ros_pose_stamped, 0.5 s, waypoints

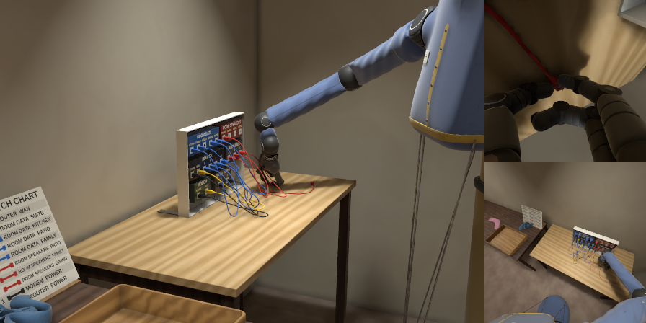R 585 -817 844, -4 -64 -77, 67 -59 45, 0, tips 0 -30 165, 15 -2 170, -15 -25 119. Base. Camera 826 1847 1573, -4 -97 -23, -100 4 0
pose: {position: {x: 0.5847, y: -0.8174, z: 0.8443}, orientation: {x: 0.881, y: 0.330, z: -0.141, w: 0.309}}
gripper: {position: 0.0000}
thumb: {thumb_x: 0.0000, thumb_y: -0.0296, thumb_z: 0.1646}
index: {index_x: 0.0152, index_y: -0.0024, index_z: 0.1696}
middle: {middle_x: -0.0152, middle_y: -0.0254, middle_z: 0.1188}
base: {forward: 0.0000, left: 0.0000, turn_left: 0.000}

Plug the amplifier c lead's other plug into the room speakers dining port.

pose: {position: {x: 0.5681, y: -0.8500, z: 0.8798}, orientation: {x: 0.878, y: 0.337, z: -0.137, w: 0.311}}
gripper: {position: 0.0002}
thumb: {thumb_x: 0.0000, thumb_y: -0.0208, thumb_z: 0.1634}
index: {index_x: 0.0152, index_y: -0.0234, index_z: 0.1534}
middle: {middle_x: -0.0152, middle_y: -0.0254, middle_z: 0.1186}
base: {forward: 0.0000, left: -0.0001, turn_left: -0.001}
